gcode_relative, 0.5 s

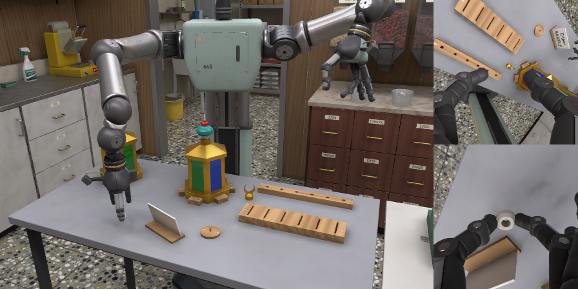R 659 -256 898, 0 1 -100, -94 -33 0, 17, tips 0 -18 144, 23 81 144, 0 17 146, -23 79 145. L 523 358 1244, 26 -35 -90, 23 -88 41, 40, tips 0 30 145, 23 -103 129, 0 -28 147, -23 -102 129. Base. Camera 1613 141 1489, -93 -10 -36, -10 99 -2

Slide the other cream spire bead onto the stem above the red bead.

T1 G91 G1 X-60.5 Y52.8 Z112.7 A-0.3 B0.0 C19.0 S1.9
T2 G91 G1 X0.0 Y0.0 Z0.0 A0.0 B0.0 C0.0 S40.4
